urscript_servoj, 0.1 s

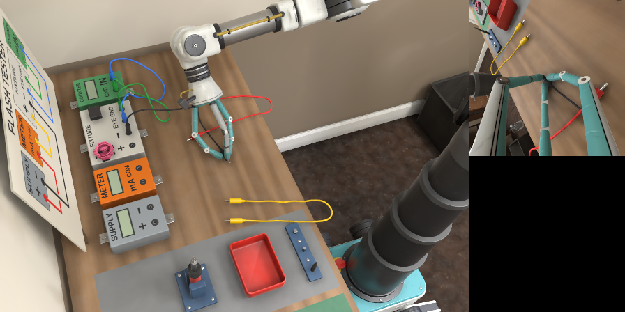R joints 7 38 -11 82 78 -91 79, 401 -308 8, -13 63 -77, 17 -75 -64, 12, tips 0 -16 199, 10 0 197, -11 -1 197. Torso joints 525. Base. Camera 619 300 981, -21 -51 -84, -95 31 5
servoj([0.1210, 0.6695, -0.1857, 1.4366, 1.3680, -1.5883, 1.3839])
rq_move(237)
set_thumb([0.000, -0.016, 0.199])
set_index([0.010, 0.000, 0.197])
set_middle([-0.011, -0.001, 0.197])
set_torso([0.525])
set_base([0.000, 0.000, 0.0000])

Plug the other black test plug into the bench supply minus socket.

servoj([0.1122, 0.6706, -0.1858, 1.4482, 1.3641, -1.5868, 1.3926])
rq_move(255)
set_thumb([0.000, -0.010, 0.198])
set_index([0.005, 0.002, 0.196])
set_middle([-0.005, 0.003, 0.197])
set_base([0.000, 0.000, -0.0001])
